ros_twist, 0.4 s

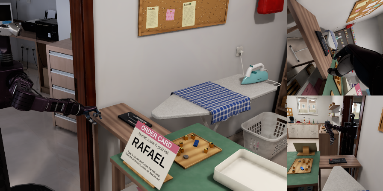R 377 -400 977, 46 -34 -82, 87 32 36, 19, tips 13 17 104, 13 61 106, 5 36 63, -9 34 56, -18 33 50. Base. Camera -339 -1782 1805, 54 74 -40, 81 -58 3

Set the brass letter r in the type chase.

twist: {linear: {x: 0.000, y: 0.000, z: 0.000}, angular: {x: 0.00, y: 0.00, z: 0.00}}
gripper: {position: 0.019}
thumb: {thumb_x: 0.000, thumb_y: 0.000, thumb_z: 0.000}
index: {index_x: 0.000, index_y: 0.000, index_z: 0.000}
middle: {middle_x: 0.000, middle_y: 0.000, middle_z: 0.000}
ring: {ring_x: 0.000, ring_y: 0.000, ring_z: 0.000}
little: {little_x: 0.000, little_y: 0.000, little_z: 0.000}
cmd_vel: {linear: {x: 0.056, y: -0.246}, angular: {z: 0.497}}
